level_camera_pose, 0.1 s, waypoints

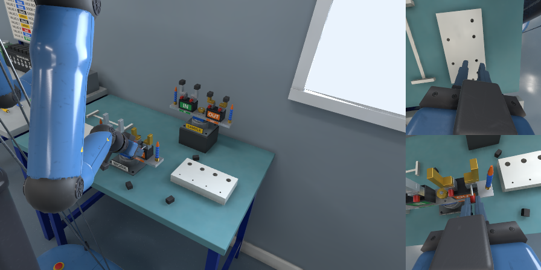R -183 643 833, 33 70 63, 89 0 -46, 11. L -564 675 1117, 24 94 -24, -70 0 -71, 25. Base. Camera 779, 5 55 84, 100 -10 0
R454661458533570563589500454011 L359669529524594476430500429025 B500500500

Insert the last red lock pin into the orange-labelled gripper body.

R454661458533570563589500454000
